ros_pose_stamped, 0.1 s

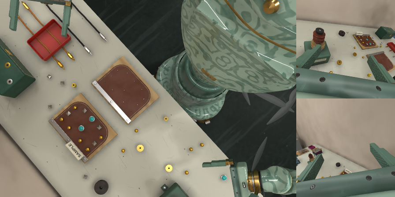R 392 -404 473, 83 56 -7, 56 -81 14, 110. L 419 224 220, 67 -64 -37, -62 -76 17, 110. Base. Camera 404 -40 1125, -8 -7 -99, -64 77 -1
right_pose: {position: {x: 0.3923, y: -0.4041, z: 0.4731}, orientation: {x: -0.682, y: -0.263, z: -0.665, w: 0.155}}
right_gripper: {position: 0.1100}
left_pose: {position: {x: 0.4187, y: 0.2236, z: 0.2201}, orientation: {x: 0.795, y: -0.233, z: 0.498, w: 0.255}}
left_gripper: {position: 0.1100}
base: {forward: 0.0000, left: 0.0000, turn_left: 0.000}

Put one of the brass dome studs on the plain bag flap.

right_pose: {position: {x: 0.3922, y: -0.4041, z: 0.4735}, orientation: {x: -0.683, y: -0.262, z: -0.664, w: 0.155}}
left_pose: {position: {x: 0.3801, y: 0.2858, z: 0.1575}, orientation: {x: 0.853, y: -0.182, z: 0.462, w: 0.161}}
base: {forward: 0.0001, left: 0.0000, turn_left: 0.000}
